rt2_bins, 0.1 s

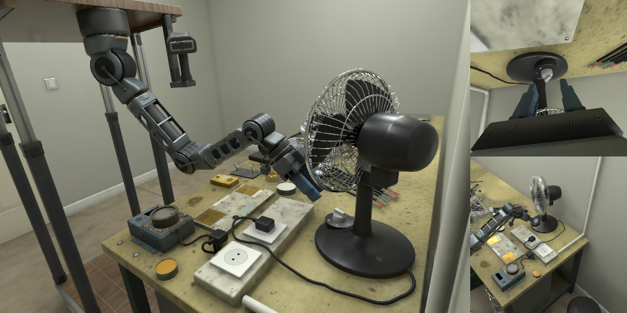R 989 96 845, 70 7 -71, -11 99 0, 45. Camera 1217 -489 1165, -61 73 -32, 78 61 -10

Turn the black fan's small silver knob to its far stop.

0 135 128 124 128 128 128 132
